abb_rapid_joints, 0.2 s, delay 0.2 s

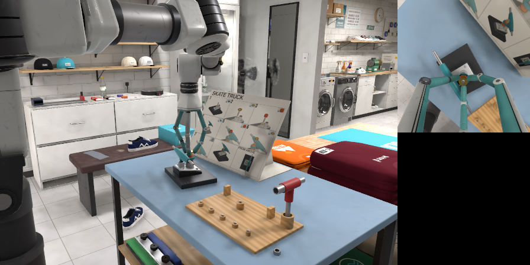R joints 94 -9 -115 53 -71 73 -54, 557 194 100, 0 0 -100, 37 -93 0, 21, tips 0 -17 199, 13 8 199, -15 9 199. Torso joints 444. Base. Camera 28 -695 437, 52 82 -25, 84 -54 0
MoveAbsJ [94.4,-8.7,-114.6,52.5,-71.1,72.6,-54.3], vmax, fine, tool0;
g_MoveTo 20.7;
Set_thumb [0.0,-17.5,199.0];
Set_index [13.4,7.5,199.2];
Set_middle [-15.1,8.6,199.5];
Set_torso [444.5];
Set_base [0.0,0.0,0.0];

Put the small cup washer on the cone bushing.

MoveAbsJ [93.8,-8.8,-114.8,52.4,-71.4,72.1,-54.3], vmax, fine, tool0;
g_MoveTo 5.6;
Set_thumb [0.0,-15.2,198.4];
Set_index [11.0,6.0,198.3];
Set_middle [-12.5,6.6,198.8];
Set_base [0.0,-0.1,0.0];
